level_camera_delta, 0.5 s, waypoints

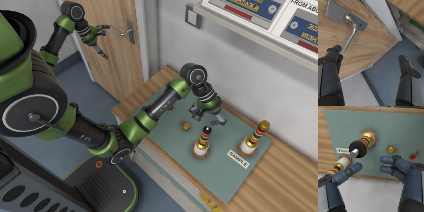R 172 762 433, 6 100 -5, -82 8 57, 36, tips 0 -27 130, 12 26 131, -12 26 130. L -282 738 883, 37 76 54, -3 59 -81, 126, tips 0 75 145, 12 -74 147, -12 -74 147. Base. Camera 1775, -2 83 56, 100 2 0

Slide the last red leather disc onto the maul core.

R405591649502543501499t500500500i500500500m500500500 L500500500 B500500500
